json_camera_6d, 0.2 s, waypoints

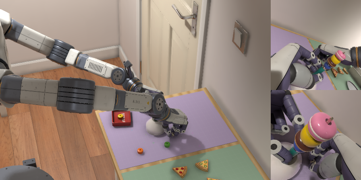R 134 153 1625, 1 78 63, 87 -32 38, 5, tips 15 35 125, 24 54 125, 7 57 125, -9 40 59, -21 40 54. L 75 83 1627, 10 78 -62, -99 7 -7, 6, tips 15 -35 125, 25 -55 126, 6 -57 125, -10 -43 56, -22 -42 51. Camera 1973, -1 -77 -63
{"right": {"position": [0.134, 0.153, 1.625], "rotation": [-0.496, -0.545, 0.676, 0.868, -0.319, 0.379], "gripper": 0.005, "thumb": [0.015, 0.035, 0.125], "index": [0.024, 0.054, 0.125], "middle": [0.007, 0.057, 0.125], "ring": [-0.009, 0.040, 0.059], "little": [-0.021, 0.040, 0.054]}, "left": {"position": [0.075, 0.083, 1.627], "rotation": [0.008, -0.625, -0.781, -0.995, 0.075, -0.070], "gripper": 0.006, "thumb": [0.015, -0.035, 0.125], "index": [0.025, -0.055, 0.126], "middle": [0.006, -0.057, 0.125], "ring": [-0.010, -0.043, 0.056], "little": [-0.022, -0.042, 0.051]}}

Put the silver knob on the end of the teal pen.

{"right": {"position": [0.128, 0.124, 1.605], "rotation": [-0.499, -0.545, 0.673, 0.866, -0.321, 0.382], "gripper": 0.000, "thumb": [0.016, 0.044, 0.121], "index": [0.023, 0.050, 0.124], "middle": [0.006, 0.053, 0.123], "ring": [-0.010, 0.041, 0.057], "little": [-0.021, 0.041, 0.052]}, "left": {"position": [0.074, 0.083, 1.627], "rotation": [0.007, -0.625, -0.781, -0.995, 0.076, -0.070], "gripper": 0.000, "thumb": [0.018, -0.053, 0.119], "index": [0.023, -0.046, 0.122], "middle": [0.005, -0.051, 0.123], "ring": [-0.011, -0.043, 0.056], "little": [-0.022, -0.042, 0.051]}}
